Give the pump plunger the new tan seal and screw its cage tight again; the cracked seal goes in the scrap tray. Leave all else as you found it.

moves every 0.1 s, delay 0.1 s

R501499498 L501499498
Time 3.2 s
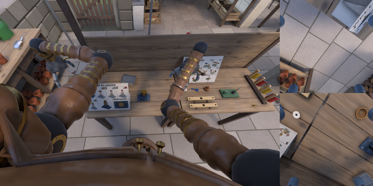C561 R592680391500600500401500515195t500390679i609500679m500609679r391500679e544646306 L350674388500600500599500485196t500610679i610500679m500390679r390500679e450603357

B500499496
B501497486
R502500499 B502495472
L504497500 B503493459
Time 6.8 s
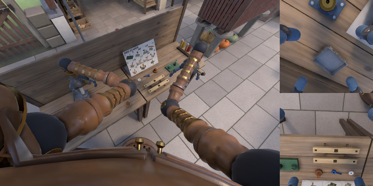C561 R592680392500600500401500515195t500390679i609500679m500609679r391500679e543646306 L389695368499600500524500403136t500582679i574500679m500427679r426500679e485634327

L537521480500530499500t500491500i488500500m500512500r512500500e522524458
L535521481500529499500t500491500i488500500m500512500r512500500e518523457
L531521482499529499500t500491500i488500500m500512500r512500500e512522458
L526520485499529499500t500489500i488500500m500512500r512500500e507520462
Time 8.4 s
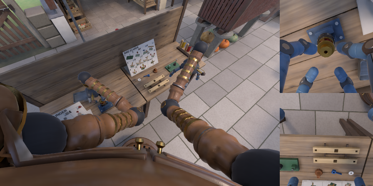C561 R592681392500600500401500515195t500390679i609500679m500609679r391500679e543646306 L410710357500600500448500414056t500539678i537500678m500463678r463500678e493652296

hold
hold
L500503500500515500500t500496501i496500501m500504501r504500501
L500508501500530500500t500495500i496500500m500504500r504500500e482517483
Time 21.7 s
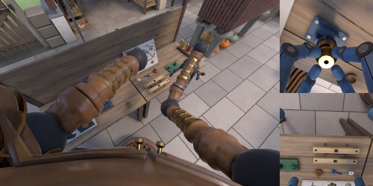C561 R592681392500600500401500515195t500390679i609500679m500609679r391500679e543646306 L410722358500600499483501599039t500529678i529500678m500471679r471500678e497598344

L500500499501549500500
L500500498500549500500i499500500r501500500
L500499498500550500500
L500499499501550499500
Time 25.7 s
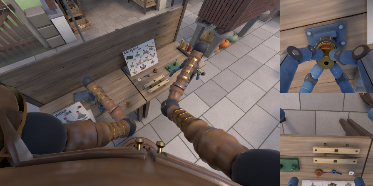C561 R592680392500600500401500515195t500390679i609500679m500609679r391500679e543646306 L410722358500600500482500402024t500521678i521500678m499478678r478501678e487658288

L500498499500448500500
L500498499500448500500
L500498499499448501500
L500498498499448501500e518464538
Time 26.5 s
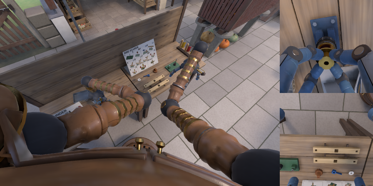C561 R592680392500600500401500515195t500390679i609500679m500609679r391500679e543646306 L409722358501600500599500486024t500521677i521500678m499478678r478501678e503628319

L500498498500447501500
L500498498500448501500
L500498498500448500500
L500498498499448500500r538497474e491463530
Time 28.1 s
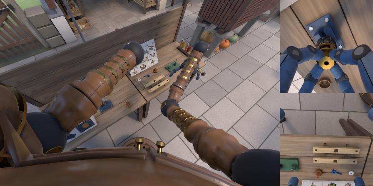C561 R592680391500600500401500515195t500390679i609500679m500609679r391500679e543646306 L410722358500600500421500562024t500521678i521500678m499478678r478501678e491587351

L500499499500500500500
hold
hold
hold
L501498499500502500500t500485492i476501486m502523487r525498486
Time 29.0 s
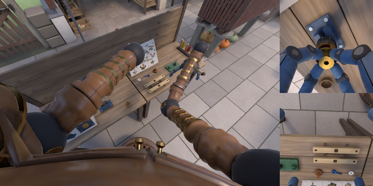C561 R592680392500600500401500515195t500390679i609500679m500609679r391500679e543646306 L410721358500600500427500568028t500523678i523499679m499476679r476501679e492588350

L501499498500542500500t500502499i501501499m501498499r498499499
L501500499501550500500t500504499i503501499m500497499r496499499
L500500499501553500500m500497500r497500500
L500499499500554500500i502501500
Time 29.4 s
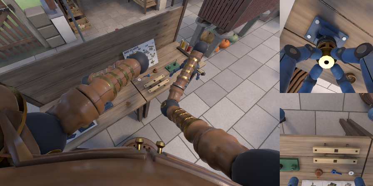C561 R592680392500600500401500515195t500390679i609500679m500609679r391500679e543646306 L410721358500600500483500598033t500527677i526499678m499474677r473500678e500601341

L500499498500553500500i503500501
L500500499501553499500t500500501m500499501r499500501e506532477
L500500499501553499500t500501501m501498501
L499500499500553500500t500501501r499499500
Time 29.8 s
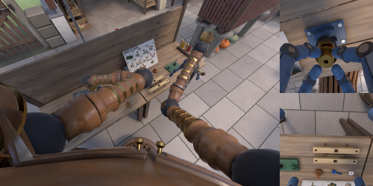C561 R592680392500600500401500515195t500390679i609500679m500609679r391500679e543646306 L410721358500600500561500579036t500528678i528500679m499472678r472501679e504616329

L499500498500553500500
L500500498500553499500
L500500498501553499500
L499500499501554499500
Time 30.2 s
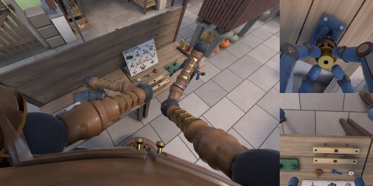C561 R592680392500600500401500515195t500390679i609500679m500609679r391500679e543646306 L410721358499600499600501509038t500529678i529500679m500471679r471500678e503632315

L499500499500554499500
L500500499500553499500
L500500499501553499500e481531469
L499500499501553499500
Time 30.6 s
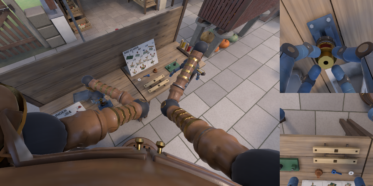C561 R592680392500600500401500515195t500390679i609500679m500609679r391500679e543646306 L410721358499600499574500432038t500529678i529500679m500471679r471500678e496648299

L499500499500553499500
L500500498500553499500
L500500498501553499500
L499500499501553499500
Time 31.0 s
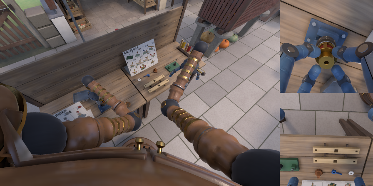C561 R592680392500600500401500515195t500390679i609500679m500609679r391500679e543646307 L410721358499600499500499400038t500529678i529500679m500471679r471500678e482661283

L499500499500551499500e460521473
L500500498500542499500
L500499499501531499500
L500499499501516499500
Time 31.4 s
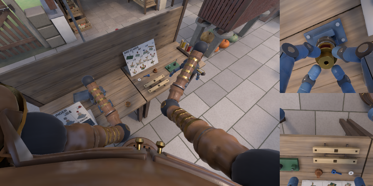C561 R592680392500600500401500515195t500390679i609500679m500609679r391500679e544646307 L410721358499600500435499424038t500529678i529500679m500471679r471500678e468669273

hold
hold
L501500499500498500500t500498500i497500500m500502500r502500500
L500500498500497500500t500496500i495500500m500504500r504500500
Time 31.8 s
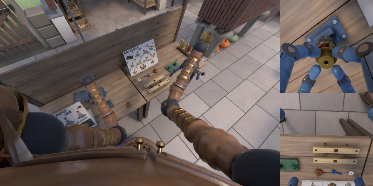C561 R592680392500600500401500515195t500390679i609500679m500609679r391500679e543646307 L410721358500600500429500430038t500529678i529500679m500471679r471500678e467669273

L500499498500497500500t500496500i495500500m500504500
L500499498500496500500t500496500i495500500m500505500r504500500
L501499499500493500500t500496500i495500500m500505500r504500500
L501500499500488500500t500496500i494500500m500505500r504500500
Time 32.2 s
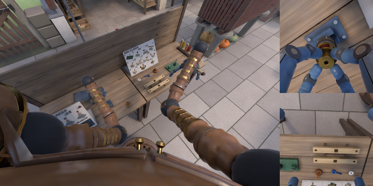C561 R592680392500600500401500515195t500390679i609500679m500609679r391500679e543646307 L410721358500600500433500426029t500524679i523500679m500475679r475500679e468668274

L500500499500474500500t500496498i493500496m500506497r506500497
L500500499500460500500t500486492i478499487m499521488r521500488e534484525
L500500499500452501500t500477485i465499475m499534476r533501477
L501499499500448501500t500475483i462499472m499537473r536501474
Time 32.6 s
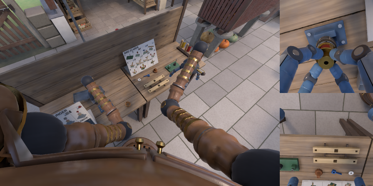C561 R592680392500600500401500515195t500390679i609500679m500609679r391500679e543646307 L410722358501600500474500404024t500521678i521500679m500478678r478500678e481662283

L500498499500447501500t500476484r535501475
L500498499500447501500i463500474m500536475r535500476
L500498499500446501500e529466539
L500498499500446500500
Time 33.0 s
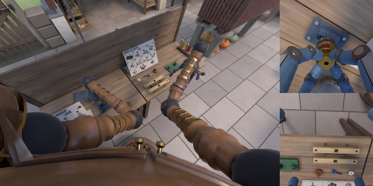C561 R592680392500600500401500515195t500390679i609500679m500609679r391500679e543646306 L410722358500600500552500415023t500521677i521500678m500478678r478500677e495649299

L500498499499447500500
L500498498499447501500
L500498498500447501500
L500498498500446500500
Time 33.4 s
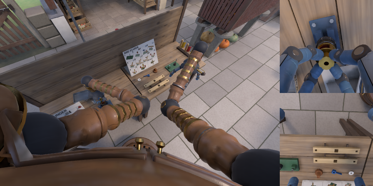C561 R592680392500600500401500515195t500390679i609500679m500609679r391500679e543646306 L410722358500600500598500481023t500521677i521500678m500478678r478500677e503633314

L500498498499446500500
L500498498499447500500
L500498498500447501500e499462532
L500498498500447501500
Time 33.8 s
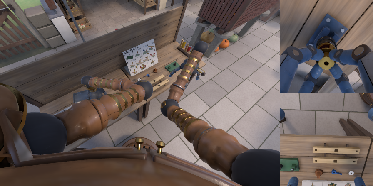C561 R592680392500600500401500515195t500390679i609500679m500609679r391500679e543646306 L410721358501600500580499560023t500521677i521500678m500478678r478500677e503617329

L501498498499447500500
L501498498499447500500
L501498498500446500500
L501498498500446500500
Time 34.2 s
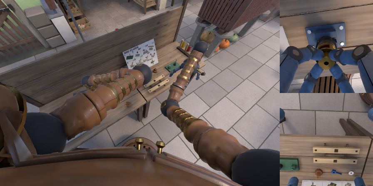C561 R592680392500600500401500515195t500390679i609500679m500609679r391500679e543646306 L410721358500600500511500599023t500521677i521500678m500478678r478500677e500601340

L501498498500447500500
L501498498500449500500
L501498498500458500500
L501498499500470500500
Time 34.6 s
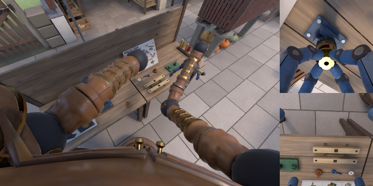C561 R592680392500600500401500515195t500390679i609500679m500609679r391500679e543646306 L410721358500600501437500577023t500521677i521500678m500478678r478500677e493589349

L501498499500484500500
hold
hold
L501498499500502499500t500482489i471500482m501528482r528499483
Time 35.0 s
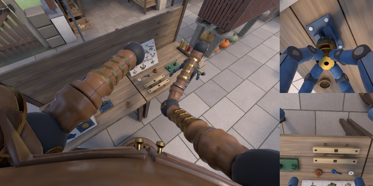C561 R592680392500600500401500515195t500390679i609500679m500609679r391500679e543646306 L410721358500600500422500563023t500521677i521500678m500478678r478500677e492587350

L501498499500503499500t500494497i490500495m500510495r510500495
L501498499500506500500t500501500i501500500m500499500r499500500
L501499499500511500500t500501500i501500500m500499500
L501499499500526500500t500501500i501500500m500499500r499499500
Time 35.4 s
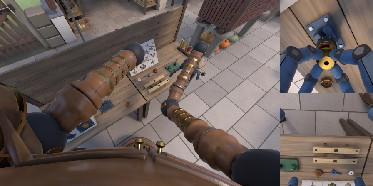C561 R592680392500600500401500515195t500390679i609500679m500609679r391500679e543646306 L410721358500600500427500568027t500523678i523499679m499477678r476501678e492588350

L501499498500542500500t500502499i501501499m500498499r498499499e514523485
L500499498501551500500t500503499i503501499m501497499r496499499
L500500498501553500500t500503499
L500500499500553500500r499500500
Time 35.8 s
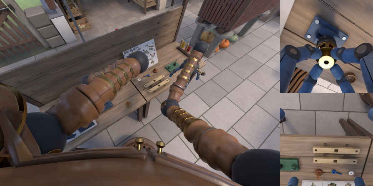C561 R592680392500600500401500515195t500390679i609500679m500609679r391500679e543646306 L410721358500600500483500599032t500526677i526499678m500474677r474500677e499600341

L500500499500553500500t500500501i503500500m500499501r500500501
L500500499501553500500t500501501m500498501r499500501
L500500498501553499500t500501501i502500501e505533475
L500499498500553499500r498500501
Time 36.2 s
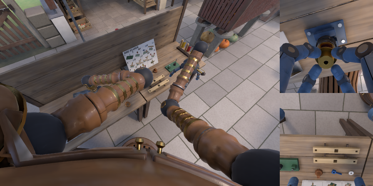C561 R592680392500600500401500515195t500390679i609500679m500609679r391500679e543646306 L410721358500600500561501579036t500528678i528500678m500472678r473500678e504616329

L499500499500553500500t500501501
L499500499501554500500
L500500499501553499500m500499500
L500500499500553499500
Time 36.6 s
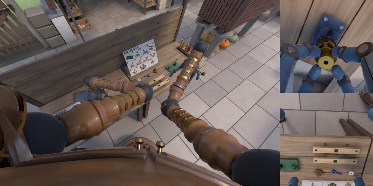C561 R592680392500600500401500515195t500390679i609500679m500609679r391500679e543646306 L410721358499600500600501508038t500529679i529500679m500472678r471500679e503632315

L499500498500553499500e487533471
L499500498500553499500
L499500499500553499500
L500500499501553499500
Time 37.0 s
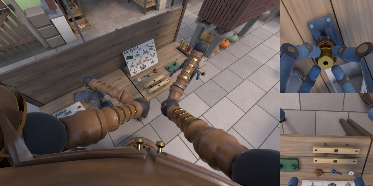C561 R592680392500600500401500515195t500390679i609500679m500609679r391500679e543646306 L410721358499600499574500432039t500529679i529500679m500471678r471500679e497647300

L500500499501553499500
L499499499500553499500
L499500498500553499500
L500500498501553499500e463524470
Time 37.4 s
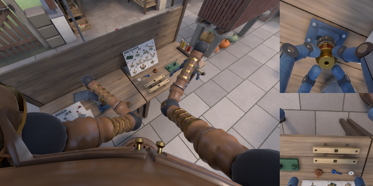C561 R592680392500600500401500515195t500390679i609500679m500609679r391500679e543646307 L410721358499600499500499400039t500529679i529500679m500471678r471500679e483661284

L500500499501551499500
L500500499500542499500
L500500499500531499500
L500499499501516499500
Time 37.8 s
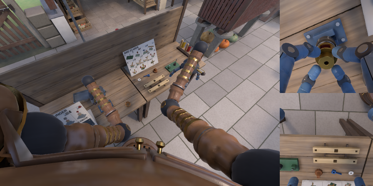C561 R592680392500600500401500515195t500390679i609500679m500609679r391500679e543646307 L410721358499600499435499424039t500529679i529500679m500471678r471500679e468668274

L500499498501505499500
hold
L500499498500499500500
Lt500497500i497500500m500502500r502500500
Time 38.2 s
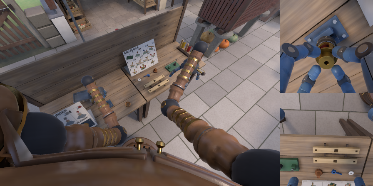C561 R592680392500600500401500515195t500390679i609500679m500609679r391500679e543646307 L410721358500600500428500430039t500529679i529500679m500471678r471500679e467669273

L500499499500498500500t500494500i495500500m500504500r505500500
L500499499500497500500i494500500
L500499499500497500500t500494500i494500500m500504500r505500500
L500499499500496500500t500494500i494500500m500504500r505500500
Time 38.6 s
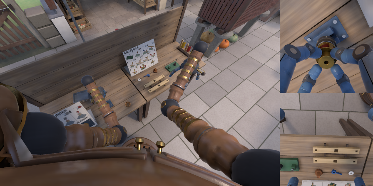C561 R592680392500600500401500515195t500390679i609500679m500609679r391500679e543646307 L410721358500600500430500428030t500523679i524500679m500474679r475500679e468669273

L501500499500493500500t500499499i499500499m500504500r505500500
L501500499500488500500t500497498i496500498m500501499r502500499
L501500499500474500500t500487493i482500490m500515492r516501491e524489517
L501500499500460500500t500477487i468499480m499528482r529501481
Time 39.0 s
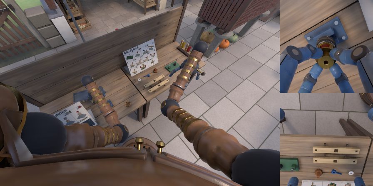C561 R592680392500600500401500515195t500390679i609500679m500609679r391500679e544646307 L410721358500600500443500418027t500522679i523500680m501476679r478499679e474666278

L501499499500452501500t500474484i462500475m499534478r534501477
L501499499500448501500t500472482i460500472m499536475r536501474
L501498500500446501500e537470537
L500498500500446501500
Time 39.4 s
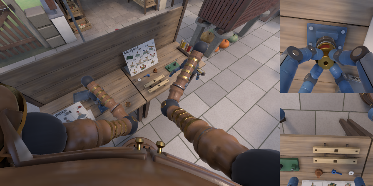C561 R592681392500600500401500515195t500390679i609500679m500609679r391500679e543646307 L410721358501600500514500401023t500520678i521499679m500477678r479500678e489655292

L500498500500446501500m501536476
L500498499500446501500
L499498499500446501500
L499498499500446501500
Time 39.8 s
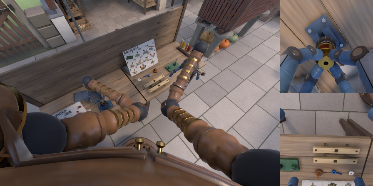C561 R592680392500600500401500515195t500390679i609500679m500609679r391500679e543646306 L410721358501600500583500443023t500520678i521499679m499478678r479500678e500641307

L499498499500446501500e512461538
L499498499500446501500
L499499499500446500500
L499498499499447500500
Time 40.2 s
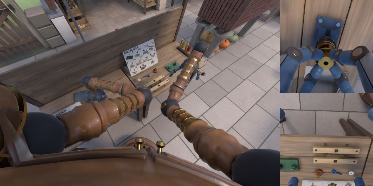C561 R592680392500600500401500515195t500390679i609500679m500609679r391500679e543646306 L410721358500600500597500523023t500520678i521499679m499478678r479500678e503624323

L499498498499447501500
L500499498499447501500
L500499498500446500500i462501473m502535476r537500474
L500499498500446500500
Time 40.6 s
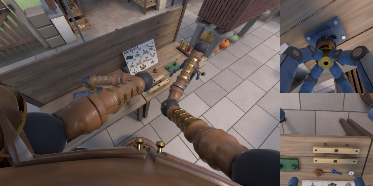C561 R592680392500600500401500515195t500390679i609500679m500609679r391500679e543646306 L410721358500600500549500587023t500520679i521499679m499478678r479500678e502608335

L500499498499447500500
L500499498499447500500
L500499498499446500500e483466524
L500499498499448500500
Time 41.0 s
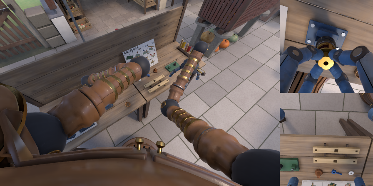C561 R592680392500600500401500515195t500390679i609500679m500609679r391500679e543646306 L409721358500600500468500595023t500520679i521500679m500478678r479500678e496593346

L501499498500458500500
L501498498500470500500
L501499498500484500500
hold
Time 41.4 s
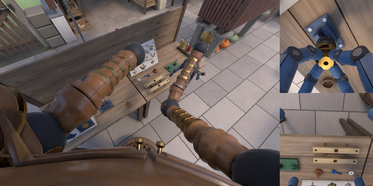C561 R592680391500600500401500515195t500390679i609500679m500609679r391500679e543646306 L410721358500600500422499562023t500520679i521500679m500478678r479500678e491586351

hold
L501499498500502499500t500479488i470501482m502528483r529500482
L501499498500504499500t500493496i489500495m501510495r511500495
L501499498500507500500t500501500i501500500m500499500r499500500
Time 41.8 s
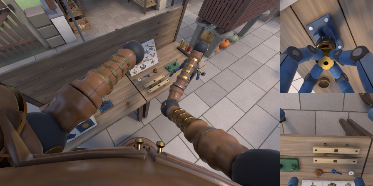C561 R592680391500600500401500515195t500390679i609500679m500609679r391500679e543646306 L409721358500600500421500562023t500520679i521499679m500478678r478500678e491586351

L501499498500512500500t500501500
L501499499500527500500t500501499i501500499m501498499r499499499
L501500499500543500500t500501499i502500499r499499499e513523486
L501500499500551500500t500506499i506501499m501494500r495499499
